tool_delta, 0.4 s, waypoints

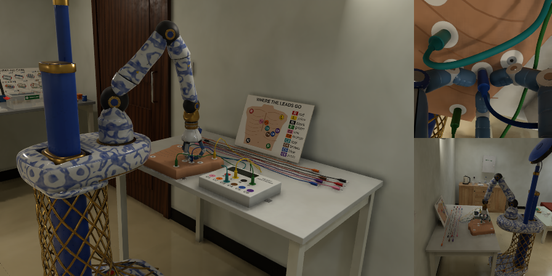R -57 553 1553, 2 100 -2, 61 -2 -79, 20, tips 0 -18 133, 15 9 132, -16 9 133. Base. Camera 614, 1 28 96, 100 -3 0

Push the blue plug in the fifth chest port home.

R501499500502500500492t500505500i496498500m505498500 B500500500
